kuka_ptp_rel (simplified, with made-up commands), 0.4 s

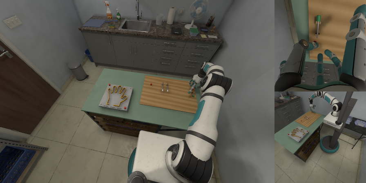R joints 18 68 51 -1 59 -60, 748 -231 912, 2 -3 -100, 74 68 0, 27, tips 0 -22 146, 110 -35 132, 13 18 146, -13 18 146, -113 -36 129. Torso joints 763. Base. Head 12 54. Camera 16 200 1700, 57 12 -81, 20 -98 0

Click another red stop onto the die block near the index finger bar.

PTP_REL {A1 1.38, A2 6.94, A3 -10.98, A4 0.06, A5 3.73, A6 -1.00}
GRIP(27.2)
